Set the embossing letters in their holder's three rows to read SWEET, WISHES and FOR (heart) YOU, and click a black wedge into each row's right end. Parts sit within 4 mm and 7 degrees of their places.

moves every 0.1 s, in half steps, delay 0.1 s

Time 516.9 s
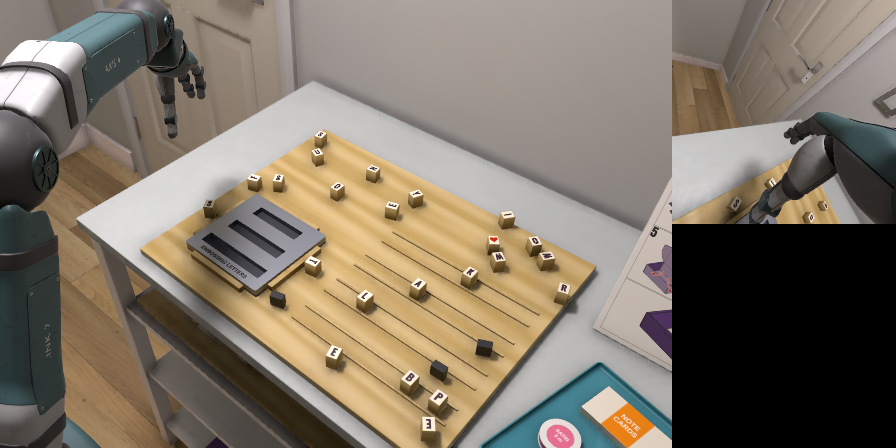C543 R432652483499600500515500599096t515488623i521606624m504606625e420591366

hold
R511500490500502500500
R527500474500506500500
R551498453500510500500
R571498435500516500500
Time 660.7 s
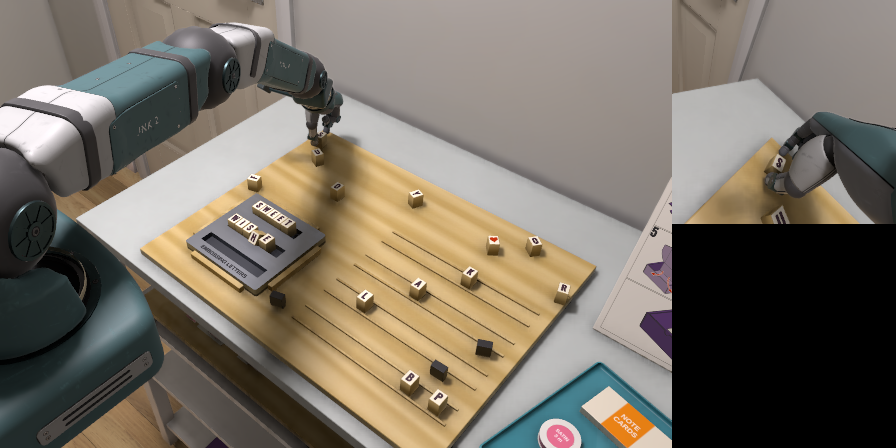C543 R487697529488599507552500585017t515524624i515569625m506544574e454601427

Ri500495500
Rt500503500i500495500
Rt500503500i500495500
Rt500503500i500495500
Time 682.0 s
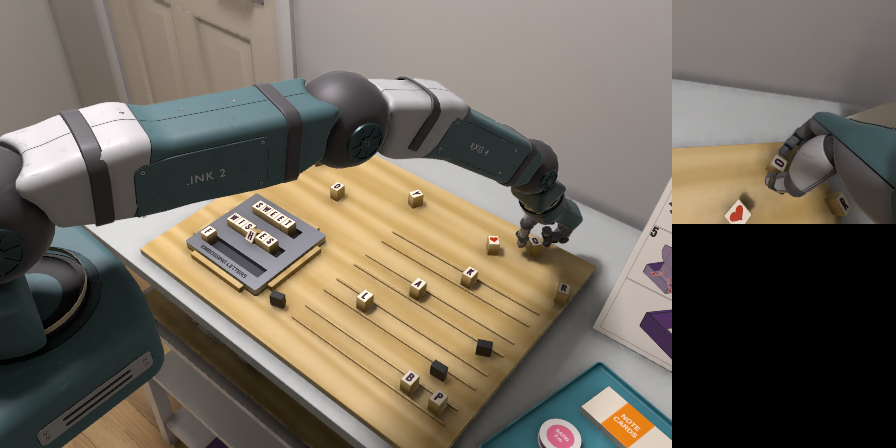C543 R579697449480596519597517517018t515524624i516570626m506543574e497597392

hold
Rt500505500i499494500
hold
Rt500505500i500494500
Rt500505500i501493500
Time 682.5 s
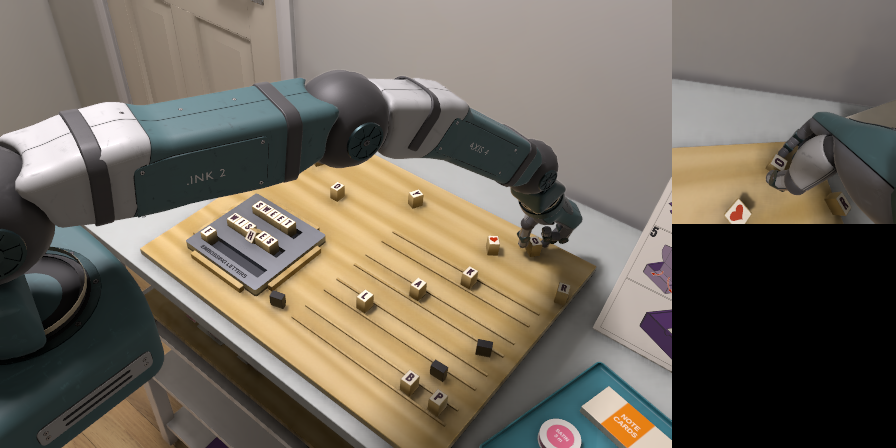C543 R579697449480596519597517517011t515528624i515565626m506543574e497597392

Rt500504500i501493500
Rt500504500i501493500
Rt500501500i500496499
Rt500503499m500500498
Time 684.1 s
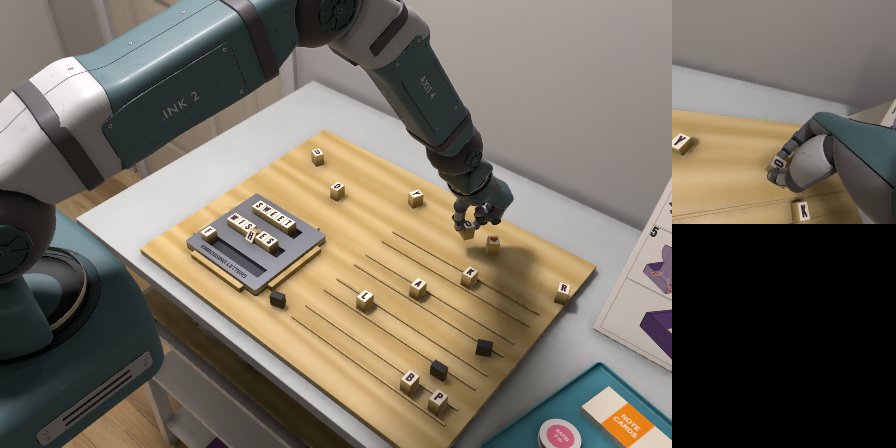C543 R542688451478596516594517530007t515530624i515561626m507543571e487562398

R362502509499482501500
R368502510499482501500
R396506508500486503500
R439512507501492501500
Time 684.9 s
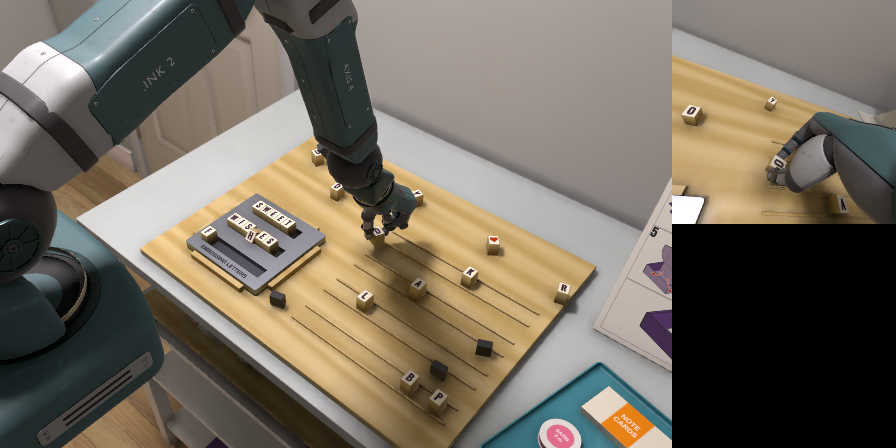C543 R513695453475596513589517543007t515530624i515561626m507543571e479558406

R499518501497494500500
R500510503493484495500
R498504504488472492500
R498502504483462491500
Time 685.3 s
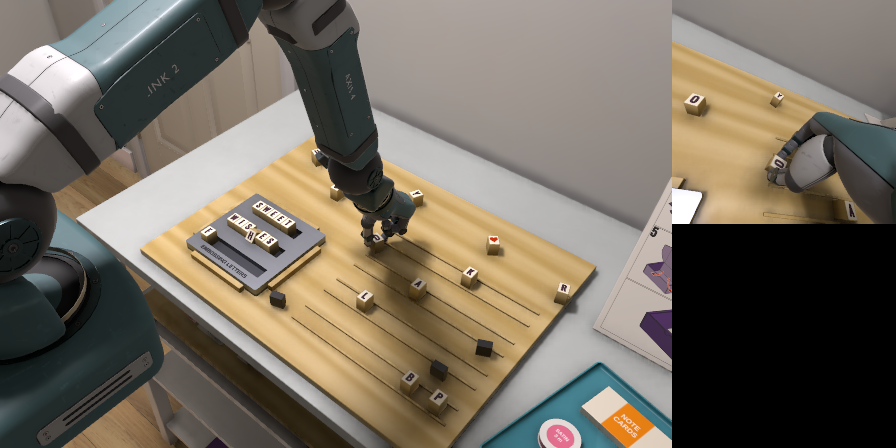C543 R512697453477597505584517552007t515530624i515560626m507543571e479561407

R497502506482456486500
R497504506482452484500
R496504504482450484500
R493504504484450482500
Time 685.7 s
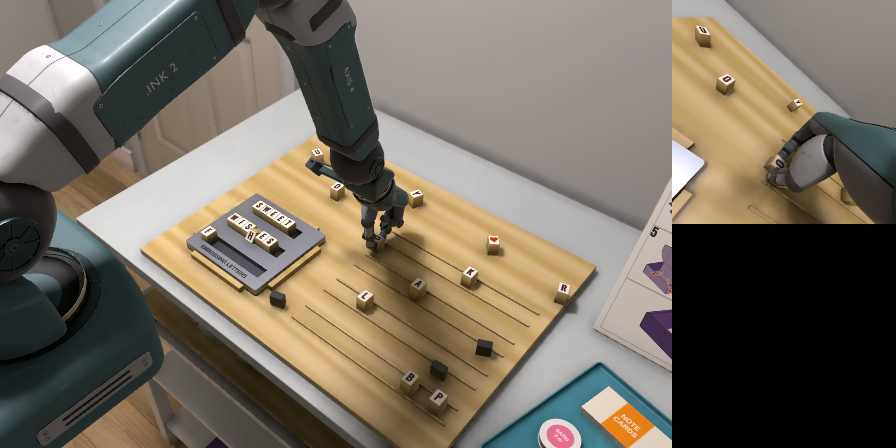C543 R512697453490599486563517575007t515530624i515560626m507543571e477561408

R493502504487450480500
R493504501488450478500
R493504501490450477500
R493504501491450476500
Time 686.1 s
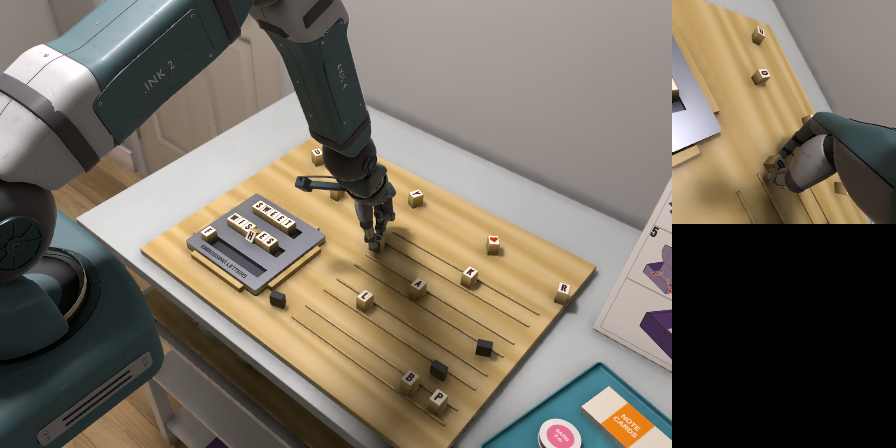C543 R512698453513597477534517592007t515530624i515560626m507543571e476561410

R492504500491452473500
R490506498494454470500
R492506497497456467500
R492506497497456464500
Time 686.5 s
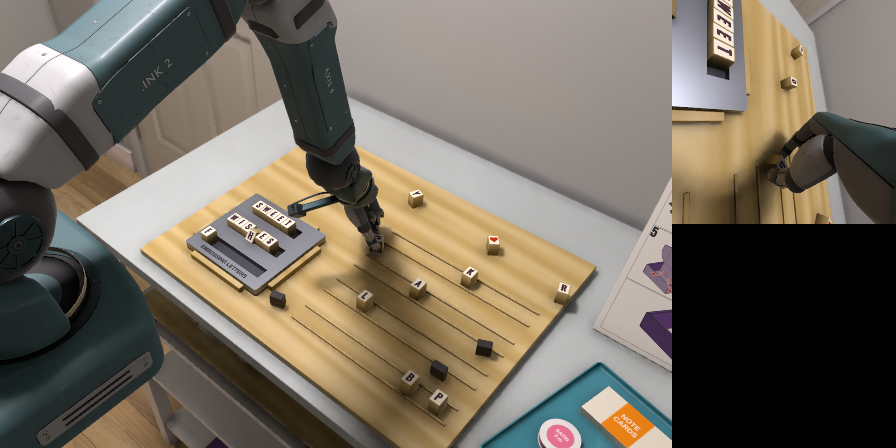C543 R511698453541590483505517598007t515530624i515560626m507543571e474561411

R493506495500462465500
R493508495503468468500
R496506496503476473500
R496504496502484479500
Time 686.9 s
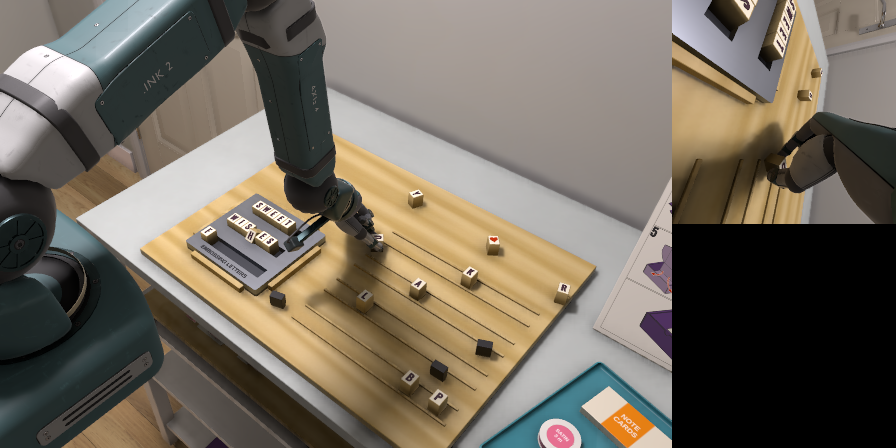C543 R511698453564577496485518597007t515530624i515561626m507543571e473564413

R497504497502490487500
hold
hold
hold
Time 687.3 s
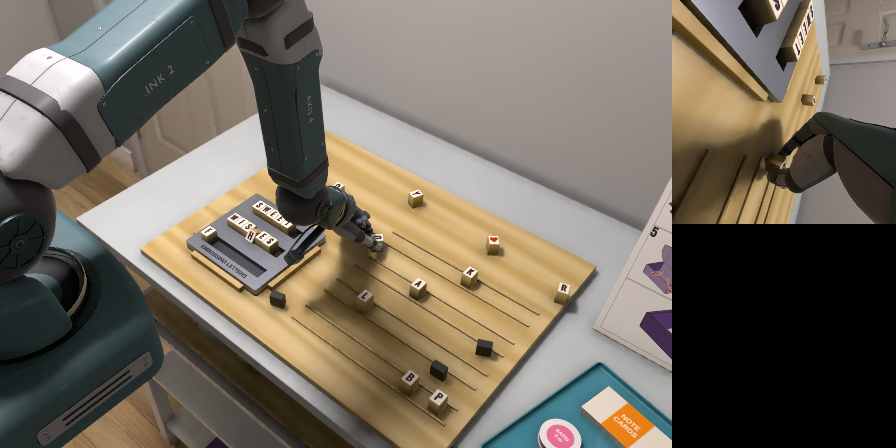C543 R511699453568573500482518597007t515530625i515561626m507543571e473566413

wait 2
Rt500501500i500499500
Rt500499500i500499500
Rt500498500i500502500
Rt500496500i500504500
Rt500492500i499511500m500500501
Rt501494500i500509500m500500502
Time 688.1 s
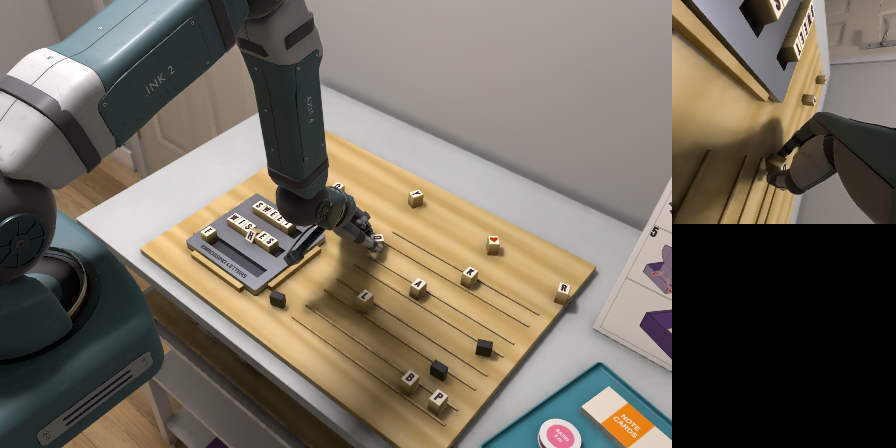C543 R511699453568573499482518597014t514526625i515565626m507543571e473566413

Rt501498500i500505500
Rm499500502
hold
hold
R500488500
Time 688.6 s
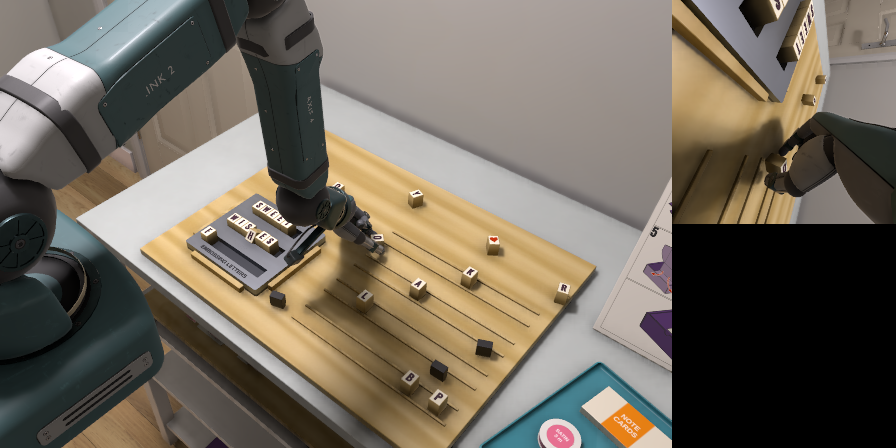C543 R511699453568573499482518597018t515523625i515570626m506543574e473566413

R500468500
R500458500505508506500
R503462500512522516500
R506476500517530525500
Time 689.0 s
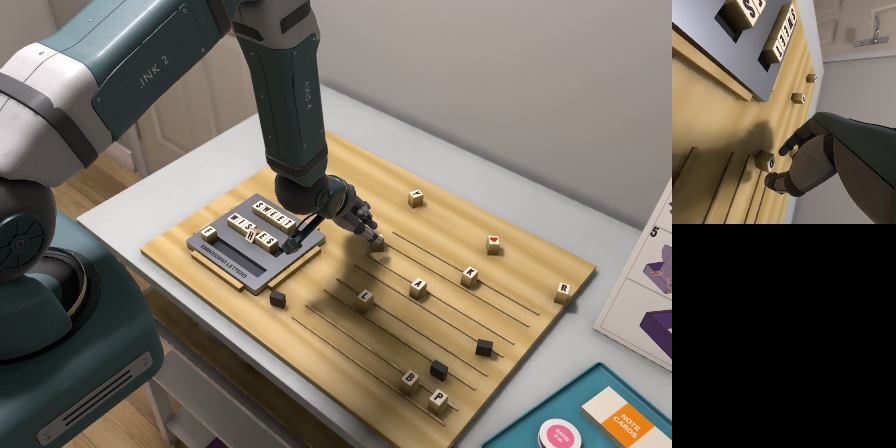C543 R511692453564577498488513598018t515524625i515570626m506543574e472559411

R504490499519532526500
R504498499523540531500
R507498499531554540500
R509498498536562545500
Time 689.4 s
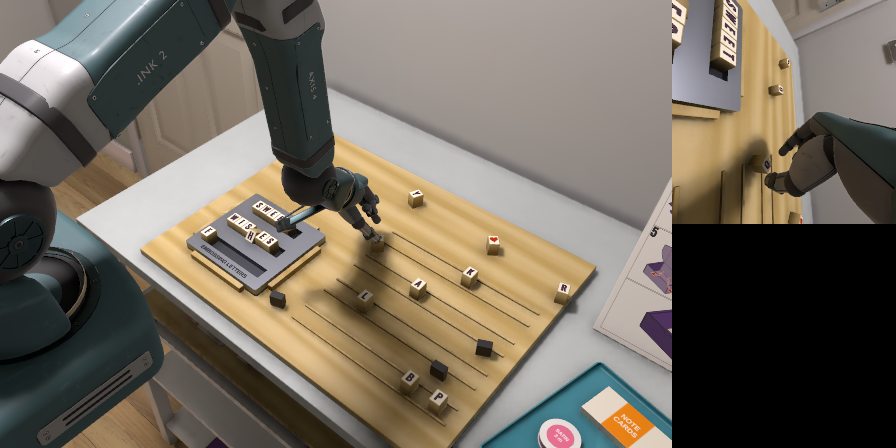C543 R511691453542591496519495598018t515524625i515570626m506543574e474557409

R507498496539566548500
R506500495539568548500
R506502495539566548500
R505502493540566547500
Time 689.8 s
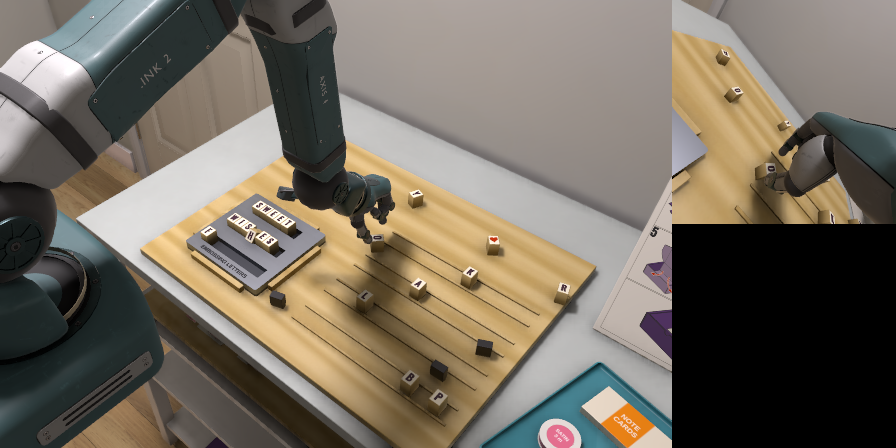C543 R511691453508599512567486573018t515524625i515570626m506543574e476557407

R506502492540566547500
R505504490540566547500
R505504490540566547500
R503504492536558540500
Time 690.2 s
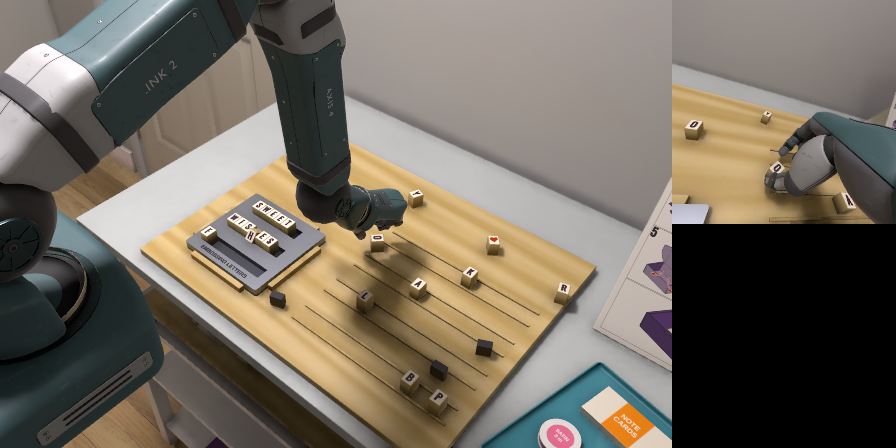C543 R511691452488590542596500528018t515524625i515570626m506543574e479559406

R503504494527542530500
R502504496516526518500
hold
R500500497501502501500
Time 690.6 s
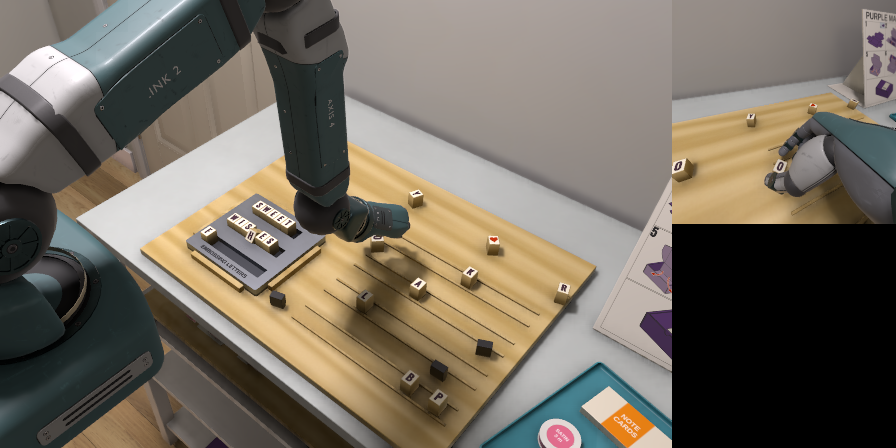C543 R511692452486581557599512508018t515524625i515570626m506543574e480561406

hold
hold
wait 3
R506506500506504500500
R511514498508508500500
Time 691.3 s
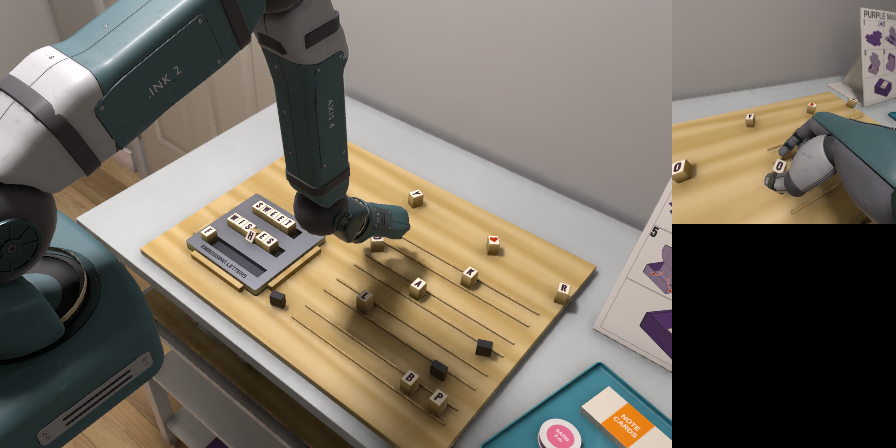C543 R511692452486580558599512507018t515524625i515570626m506543574e480562406

R509518498506506500500
R501520499
R500516500
R500512500
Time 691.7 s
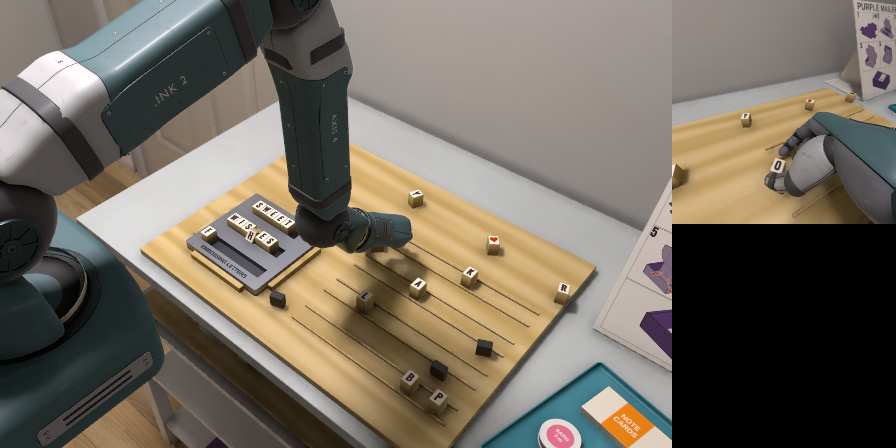C543 R512696452488578561599512505018t515524625i515570626m506543574e481566407

hold
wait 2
Rt500506500i500492500
hold
Rt500506500i500492499
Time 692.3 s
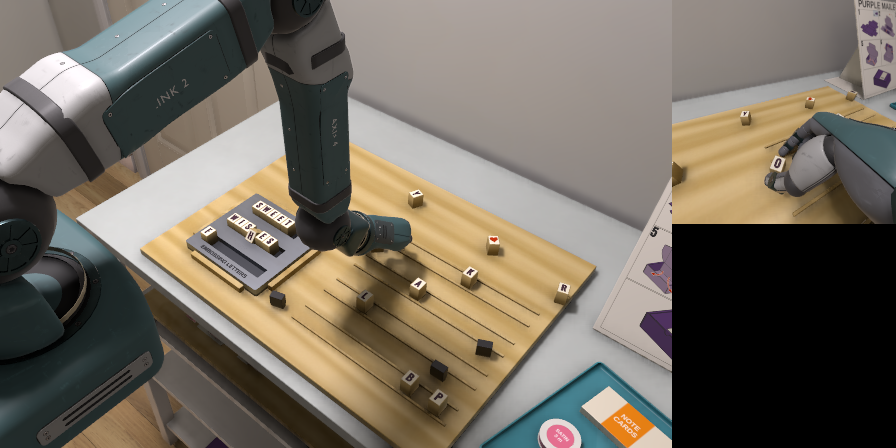C543 R513697452488578561599512505014t515526625i515567626m506543574e482567407

Rt500505500i501492499
Rt500502499i500495499
Rt500503499m500500498
R500502500497498500500
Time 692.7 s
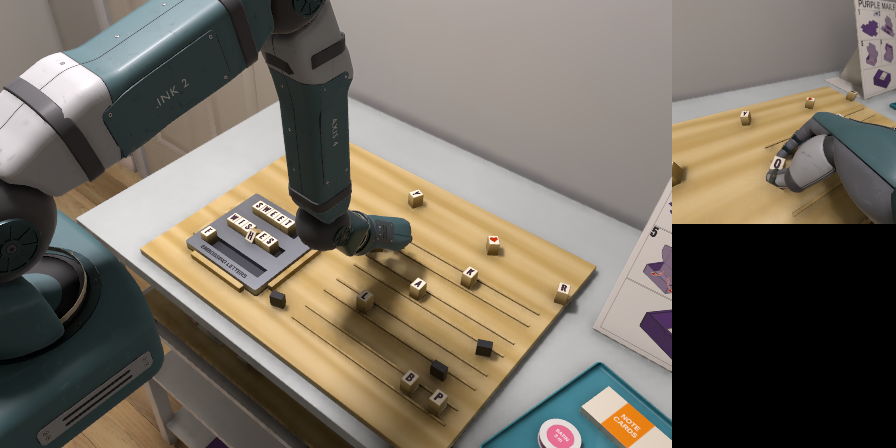C543 R513697452488578561599512505010t515528625i515562626m506543574e482567407

R501502501489492499500t500503499m500500497
R501500504482486498500
R501500504476478498500
R501500504472474496500
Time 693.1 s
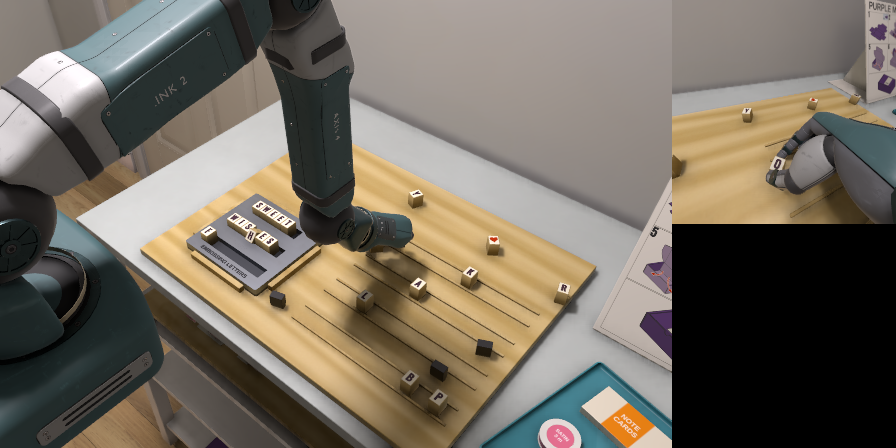C543 R513697452484584552599512511010t516528624i515561626m506543571e481564406

R501500504472470496500
R500502506473470495500
R500502506479474495500
R501500504485478495500
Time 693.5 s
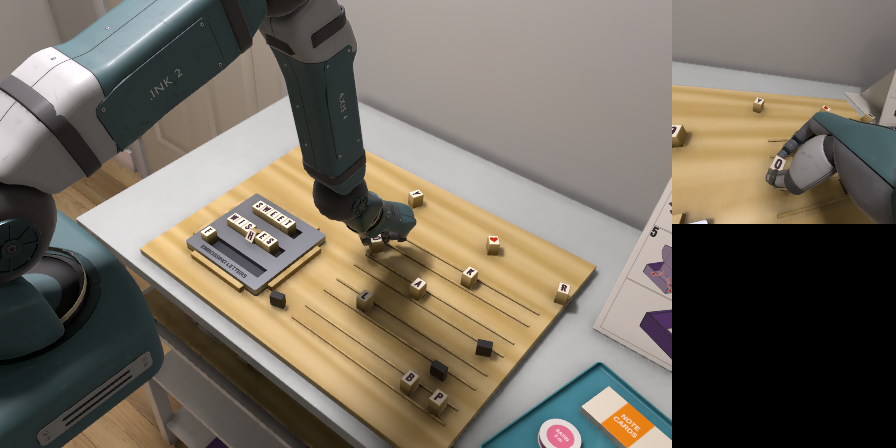C543 R513697452479593530595512530010t516527624i515561626m506543571e480561406

R500500503489484497500
R501502501494492497500
hold
R500492500500500500500
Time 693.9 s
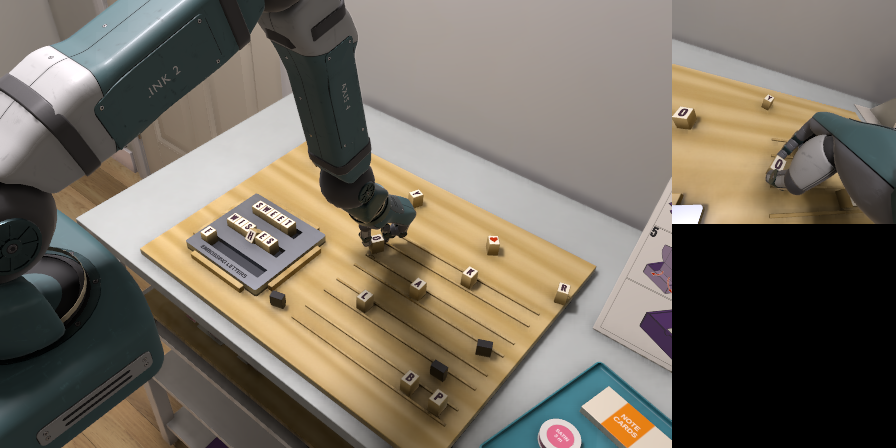C543 R513697452479595522592512538010t516527624i515561626m506543571e480561406

R500476500
R497460500500500500500
R494446500
R482450501499498501500
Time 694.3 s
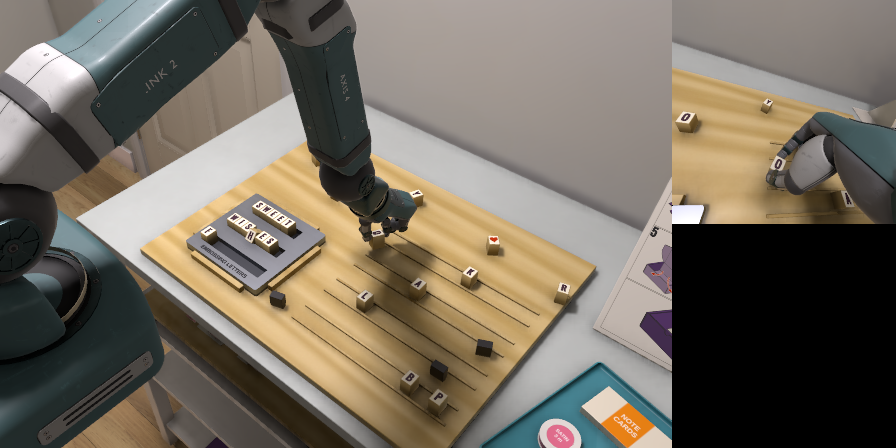C543 R512691452479595522592512538010t515527624i515561626m506543571e477554404

R466466501499496501500
R439482502497490503500
R402492503496484504500
R377496504495480507500
